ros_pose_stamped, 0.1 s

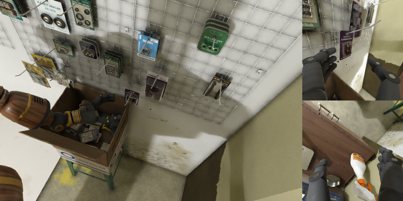R 699 -237 1115, 0 0 -100, 0 100 0, 126, tips 0 -75 145, 23 74 147, 0 74 147, -23 74 147. L 441 544 1064, 100 1 -2, 1 -100 -3, 82, tips 0 50 145, 23 -49 147, 0 -49 147, -23 -49 147. Camera 322 77 1884, 29 47 -83, 93 -35 13
right_pose: {position: {x: 0.6987, y: -0.2368, z: 1.1147}, orientation: {x: 0.000, y: -1.000, z: 0.000, w: 0.000}}
right_gripper: {position: 0.1261}
right_thumb: {thumb_x: 0.0000, thumb_y: -0.0753, thumb_z: 0.1451}
right_index: {index_x: 0.0230, index_y: 0.0736, index_z: 0.1467}
right_middle: {middle_x: 0.0000, middle_y: 0.0736, middle_z: 0.1467}
right_ring: {ring_x: -0.0230, ring_y: 0.0736, ring_z: 0.1467}
left_pose: {position: {x: 0.4408, y: 0.5440, z: 1.0645}, orientation: {x: -0.713, y: 0.006, z: -0.701, w: 0.012}}
left_gripper: {position: 0.0817}
left_thumb: {thumb_x: 0.0000, thumb_y: 0.0500, thumb_z: 0.1452}
left_index: {index_x: 0.0230, index_y: -0.0494, index_z: 0.1469}
left_middle: {middle_x: 0.0000, middle_y: -0.0494, middle_z: 0.1469}
left_ring: {ring_x: -0.0230, ring_y: -0.0494, ring_z: 0.1469}

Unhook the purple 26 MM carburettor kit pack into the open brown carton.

right_pose: {position: {x: 0.6991, y: -0.2369, z: 1.1145}, orientation: {x: 0.000, y: -1.000, z: 0.000, w: 0.000}}
left_pose: {position: {x: 0.4740, y: 0.5621, z: 1.0605}, orientation: {x: -0.722, y: -0.010, z: -0.691, w: 0.024}}
left_gripper: {position: 0.0764}
left_thumb: {thumb_x: 0.0000, thumb_y: 0.0483, thumb_z: 0.1452}
left_index: {index_x: 0.0230, index_y: -0.0455, index_z: 0.1469}
left_middle: {middle_x: 0.0000, middle_y: -0.0455, middle_z: 0.1469}
left_ring: {ring_x: -0.0230, ring_y: -0.0455, ring_z: 0.1469}
